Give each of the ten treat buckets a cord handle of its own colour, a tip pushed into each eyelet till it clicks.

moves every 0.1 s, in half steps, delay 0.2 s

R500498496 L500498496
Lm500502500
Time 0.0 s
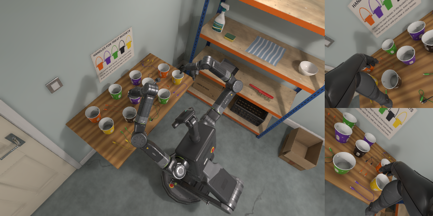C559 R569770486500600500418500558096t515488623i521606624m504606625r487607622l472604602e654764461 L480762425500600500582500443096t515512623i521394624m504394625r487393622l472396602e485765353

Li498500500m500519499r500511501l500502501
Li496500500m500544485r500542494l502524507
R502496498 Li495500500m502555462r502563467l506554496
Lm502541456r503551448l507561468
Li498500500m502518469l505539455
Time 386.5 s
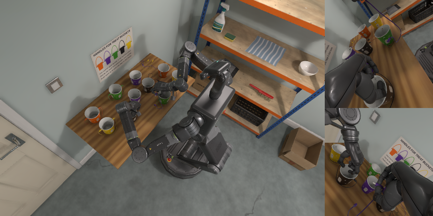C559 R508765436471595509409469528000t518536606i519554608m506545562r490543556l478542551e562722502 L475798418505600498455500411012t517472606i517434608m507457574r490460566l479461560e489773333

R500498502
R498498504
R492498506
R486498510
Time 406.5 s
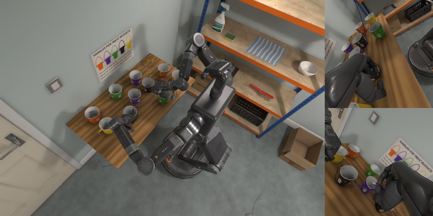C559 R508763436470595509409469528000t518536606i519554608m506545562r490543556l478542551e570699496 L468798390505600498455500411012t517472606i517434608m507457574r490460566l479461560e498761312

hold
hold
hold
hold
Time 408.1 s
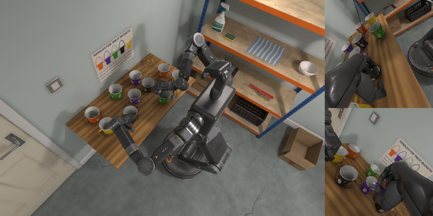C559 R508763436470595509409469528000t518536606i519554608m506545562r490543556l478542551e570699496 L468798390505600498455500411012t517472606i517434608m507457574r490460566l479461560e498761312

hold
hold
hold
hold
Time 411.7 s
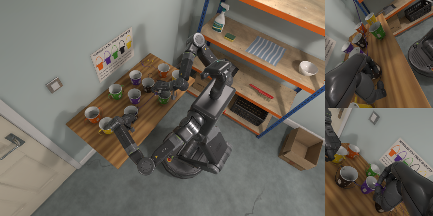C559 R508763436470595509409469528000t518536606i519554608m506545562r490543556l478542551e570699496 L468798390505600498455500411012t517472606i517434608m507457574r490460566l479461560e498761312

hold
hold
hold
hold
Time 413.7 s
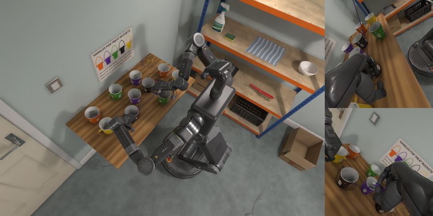C559 R507762436470595509409469527000t518536606i519554608m506545562r490543556l478542551e570699496 L468798390505600498455500411012t517472606i517434608m507457574r490460566l479461560e498761312

R484484498500490500500
R480480496500490500500
R476478496500488500500
R474476494498486502500
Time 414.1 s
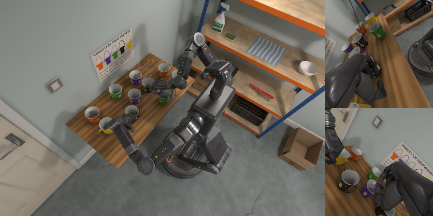C559 R504760435470595507407469522000t518536606i519554608m506545562r490543556l478542551e570699497 L468798390505600498455500411012t517472606i517434608m507457574r490460566l479461560e498761312

R472474494498484502500
R468470493500484502500e502498500
R466468493500484500500e500496496
R466468493500484500500
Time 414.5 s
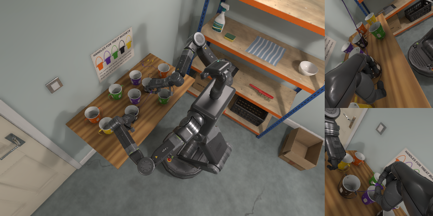C559 R498755434469595504406469513000t518536606i519554608m506545562r490543556l478542551e571700499 L468798390505600498455500411012t517472606i517434608m507457574r490460566l479461560e498761312

R466468493500486500500
R466468493500488500500
R468466493498488502500
R470468495498490502500
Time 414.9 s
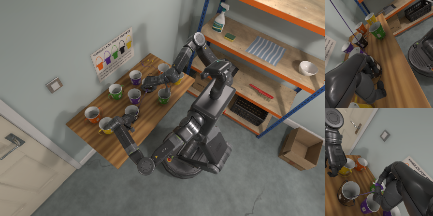C559 R491749432469595501405469503000t518536606i519554608m506545562r490543556l478542551e571699498 L468798390505600498455500411012t517472606i517434608m507457574r490460566l479461560e498761312

R472468494500492502500
R472468494500494500500
R474468494500496500500
R478468494
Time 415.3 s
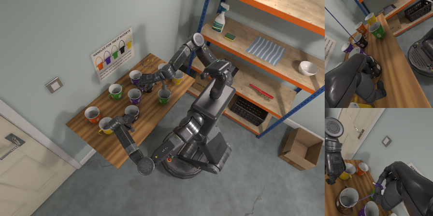C559 R484743430469595499405469497000t518536606i519554608m506545562r490543556l478542551e570700497 L468798390505600498455500411012t517472606i517434608m507457574r490460566l479461560e498761312

R482468496500498502500
R486468498e498490484
R488468498e498488482
R490470498
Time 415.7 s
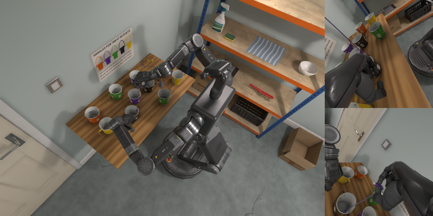C559 R479737429469595499405469495000t518536606i519554608m506545562r490543556l478542551e568699494 L468798390505600498455500411012t517472606i517434608m507457574r490460566l479461560e498761312

R492470498 L502498500
R496472500
R500472502
R506476504500502500500
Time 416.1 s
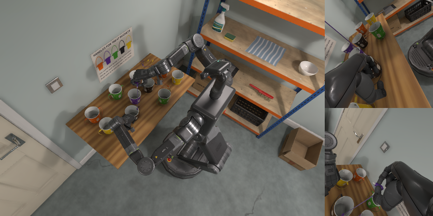C559 R477731429469595499405469495000t518536606i519554608m506545562r490543556l478542551e568697491 L468798390505600498455500411012t517472606i517434608m507457574r490460566l479461560e498761312

R512476506500504500500
R518480508500504500500
R522482510500504500500
R524486512500504500500
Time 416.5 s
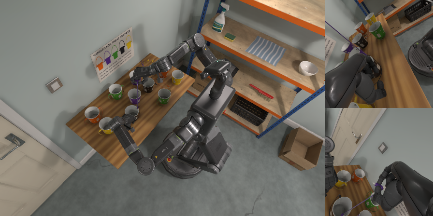C559 R478727429469595499405469496000t518536606i519554608m506545562r490543556l478542551e568696491 L468798390505600498455500411012t517472606i517434608m507457574r490460566l479461560e498761312

R528488514500506500500
R532490513500506500500
R534492515500508500500e522482508
R536494517500508500500e524482510
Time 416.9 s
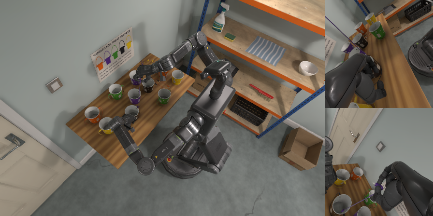C559 R482725431469595500405469500000t518536606i519554608m506545562r490543556l478542551e571694493 L468798390505600498455500411012t517472606i517434608m507457574r490460566l479461560e498761312

R538496517500508500500
R538498517500508500500t500512495
R536498515500506498500
R532498513500506498500
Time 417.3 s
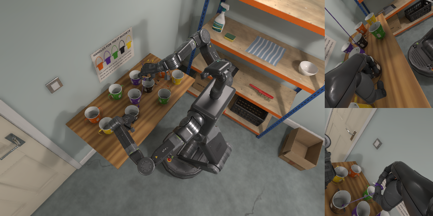C559 R489724434469595502405468505000t518536606i519554608m506545562r490543556l478542551e576691495 L468798390505600498455500411012t517472606i517434608m507457574r490460566l479461560e498761312

R528498512500506500500
R524498512500506500500
R522498510
R518498510500504500500
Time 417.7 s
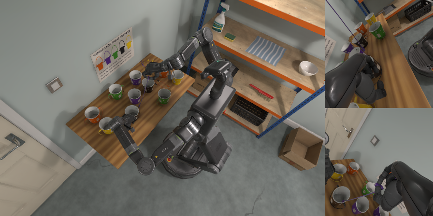C559 R495724437469595503405469509000t518536606i519554608m506545562r490543556l478542551e580689498 L468798390505600498455500411012t517472606i517434608m507457574r490460566l479461560e498761312

R516498508
R512498506
R510498504
hold
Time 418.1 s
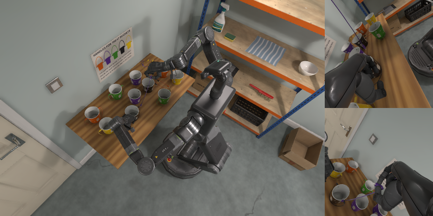C559 R498724439469595504406469511000t518536606i519554608m506545562r490543556l478542551e583689499 L468798390505600498455500411012t517472606i517434608m507457574r490460566l479461560e498761312

hold
hold
R502498502500502500500
hold
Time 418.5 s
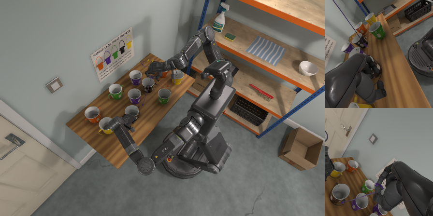C559 R499724439469595504406469511000t518536606i519554608m506545562r490543556l478542551e583689500 L468798390505600498455500411012t517472606i517434608m507457574r490460566l479461560e498761312

hold
hold
hold
hold
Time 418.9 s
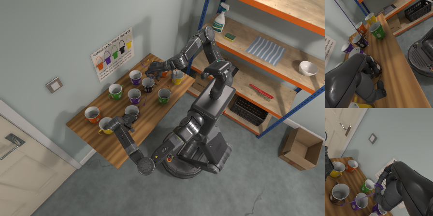C559 R499724439469595504406469512000t518536606i519554608m506545562r490543556l478542551e583688500 L468798390505600498455500411012t517472606i517434608m507457574r490460566l479461560e498761312

hold
hold
hold
hold
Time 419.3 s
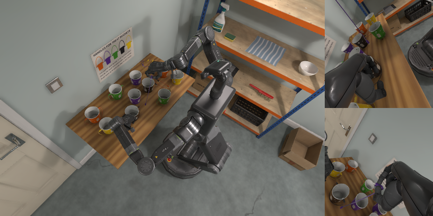C559 R499724439469595504406469512000t518536606i519554608m506545562r490543556l478542551e583688500 L468798390505600498455500411012t517472606i517434608m507457574r490460566l479461560e498761312

hold
hold
hold
hold
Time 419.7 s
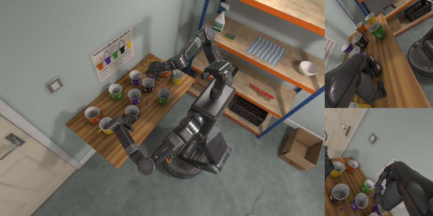C559 R499724439469595504406469512000t518536606i519554608m506545562r490543556l478542551e583688500 L468798390505600498455500411012t517472606i517434608m507457574r490460566l479461560e498761312

hold
hold
hold
hold
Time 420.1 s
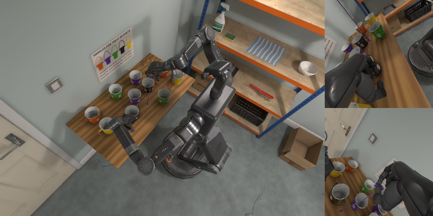C559 R499724439469595504406469512000t518536606i519554608m506545562r490543556l478542551e583688500 L468798390505600498455500411012t517472606i517434608m507457574r490460566l479461560e498761312

hold
hold
hold
hold
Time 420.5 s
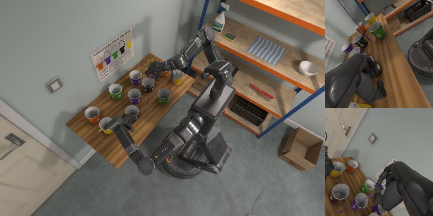C559 R499724439469595504406469512000t518536606i519554608m506545562r490543556l478542551e583688500 L468798390505600498455500411012t517472606i517434608m507457574r490460566l479461560e498761312

hold
hold
hold
hold
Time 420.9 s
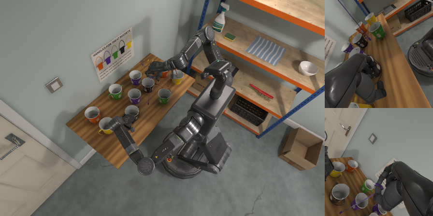C559 R499724439469595504406469512000t518536606i519554608m506545562r490543556l478542551e583688500 L468798390505600498455500411012t517472606i517434608m507457574r490460566l479461560e498761312

hold
hold
hold
hold
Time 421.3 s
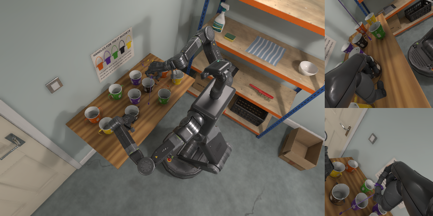C559 R499724439469595504406469512000t518536606i519554608m506545562r490543556l478542551e583688500 L468798390505600498455500411012t517472606i517434608m507457574r490460566l479461560e498761312

hold
hold
hold
hold
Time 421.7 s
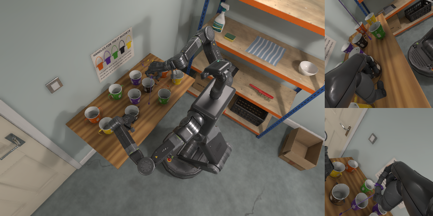C559 R499724439469595504406469512000t518536606i519554608m506545562r490543556l478542551e583688500 L468798390505600498455500411012t517472606i517434608m507457574r490460566l479461560e498761312

hold
hold
hold
hold
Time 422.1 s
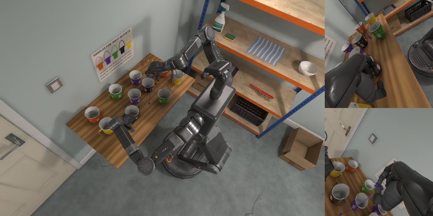C559 R499724439469595504406469512000t518536606i519554608m506545562r490543556l478542551e583688500 L468798390505600498455500411012t517472606i517434608m507457574r490460566l479461560e498761312

hold
hold
hold
hold
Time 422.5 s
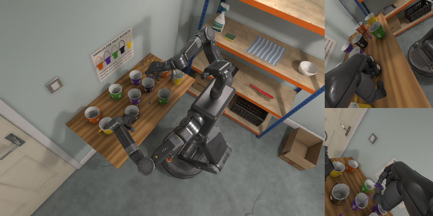C559 R499724439469595504406469512000t518536606i519554608m506545562r490543556l478542551e583688500 L468798390505600498455500411012t517472606i517434608m507457574r490460566l479461560e498761312

hold
hold
R506500500
R510502498500502500500
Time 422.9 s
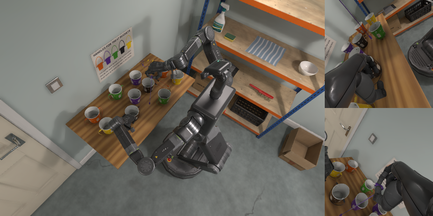C559 R499724439469595504406469512000t518536606i519554608m506545562r490543556l478542551e583688500 L468798390505600498455500411012t517472606i517434608m507457574r490460566l479461560e498761312

R518502496500506500500
R524504494500510500500e508482484
R530508491500514500500
R534510489500514500500
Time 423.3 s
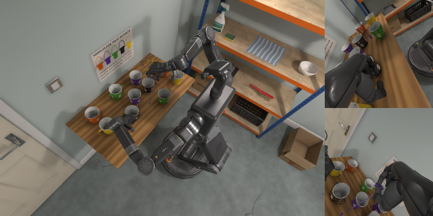C559 R501725438469595505406469515000t518536606i519554608m506545562r490543556l478542551e584687499 L468798390505600498455500411012t517472606i517434608m507457574r490460566l479461560e498761312

R534514489500514500500
R532516489500514500500
R526520494500510500500
R518522496500508500500
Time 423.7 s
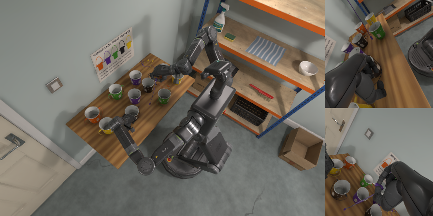C559 R507727436470595508408469523000t518536606i519554608m506545562r490543556l478542551e585684496 L468798390505600498455500411012t517472606i517434608m507457574r490460566l479461560e498761312

R512528498
R506532500
R504532502
R502532502
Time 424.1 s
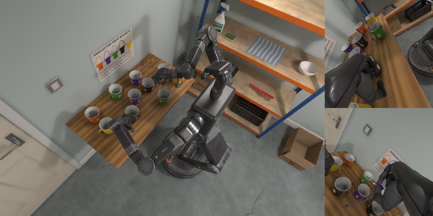C559 R510733435470595509409469527000t518536606i519554608m506545562r490543556l478542551e585683494 L468798390505600498455500411012t517472606i517434608m507457574r490460566l479461560e498761312

R502532502e490504494
R502534502
R502532502
R502532500
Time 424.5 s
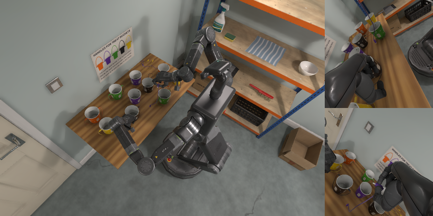C559 R510740435470595509409469527000t518536606i519554608m506545562r490543556l478542551e582685494 L468798390505600498455500411012t517472606i517434608m507457574r490460566l479461560e498761312

R502532502
R502532502
R502530502
R502528502
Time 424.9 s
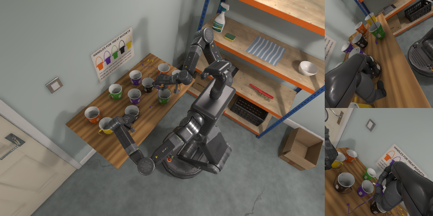C559 R510747435470595509409469527000t518536606i519554608m506545562r490543556l478542551e579687494 L468798390505600498455500411012t517472606i517434608m507457574r490460566l479461560e498761312

R500526502
R500524502
R500520502
R500516502e492502492
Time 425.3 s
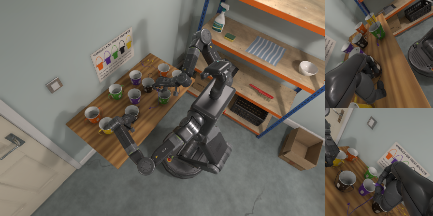C559 R510752435470595509409469527000t518536606i519554608m506545562r490543556l478542551e577689494 L468798390505600498455500411012t517472606i517434608m507457574r490460566l479461560e498761312

R500516502
R500516502
R500514504
R500514504
